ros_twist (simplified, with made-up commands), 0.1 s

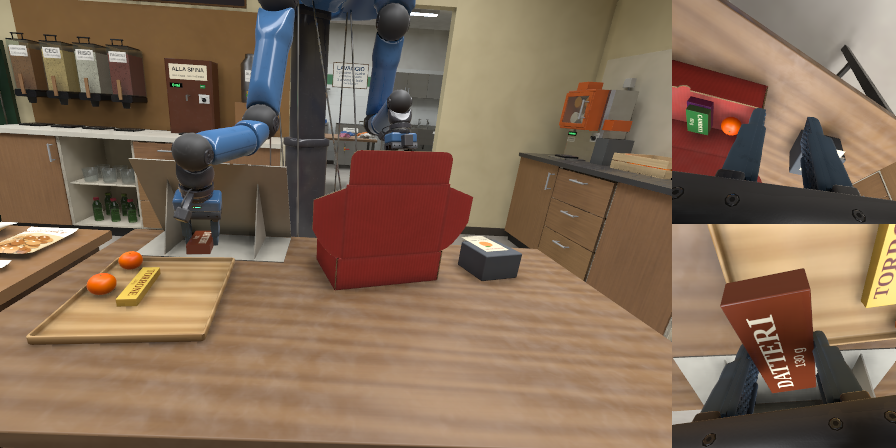R 313 -512 112, -31 10 -95, -36 -93 2, 50. L 306 121 238, 26 -4 -97, 17 98 0, 34. Base. Camera 1117 -684 424, -78 54 -32, 55 83 6

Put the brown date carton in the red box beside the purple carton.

right_twist: {linear: {x: 0.067, y: 0.116, z: 0.075}, angular: {x: -0.41, y: -0.54, z: 1.16}}
right_gripper: {position: 0.040}
left_twist: {linear: {x: 0.000, y: 0.000, z: 0.000}, angular: {x: 0.00, y: 0.00, z: 0.00}}
left_gripper: {position: 0.034}
cmd_vel: {linear: {x: 0.000, y: 0.000}, angular: {z: 0.00}}
